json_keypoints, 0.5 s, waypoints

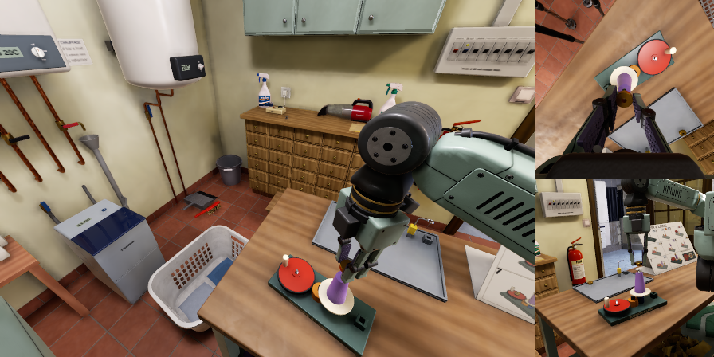R 496 19 1018, 1 0 -100, 69 72 1, 25. Base. Camera 233 43 1354, 72 40 -57, 49 -87 0
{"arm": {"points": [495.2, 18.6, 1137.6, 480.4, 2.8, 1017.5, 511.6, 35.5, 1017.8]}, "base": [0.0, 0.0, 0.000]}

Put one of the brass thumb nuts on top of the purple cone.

{"arm": {"points": [495.0, 18.9, 1133.8, 481.5, 5.2, 1013.7, 509.1, 34.0, 1013.9]}, "base": [-0.8, -0.2, 0.000]}
